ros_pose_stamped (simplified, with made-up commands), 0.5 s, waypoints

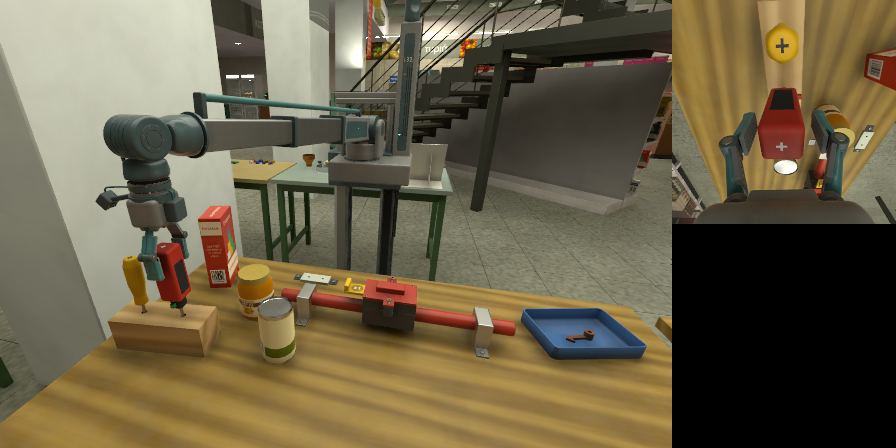R 1049 -187 190, -1 0 -100, -99 -12 1, 67. Base. Camera 1471 239 485, -89 -23 -39, -24 97 0
pose: {position: {x: 1.0486, y: -0.1872, z: 0.1901}, orientation: {x: 0.748, y: -0.663, z: -0.004, w: 0.003}}
gripper: {position: 0.0669}
base: {forward: 0.0000, left: 0.0000, turn_left: 0.000}

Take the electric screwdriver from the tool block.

pose: {position: {x: 1.0509, y: -0.1883, z: 0.1888}, orientation: {x: 0.744, y: -0.668, z: -0.019, w: 0.002}}
gripper: {position: 0.0270}
base: {forward: 0.0000, left: 0.0004, turn_left: 0.000}
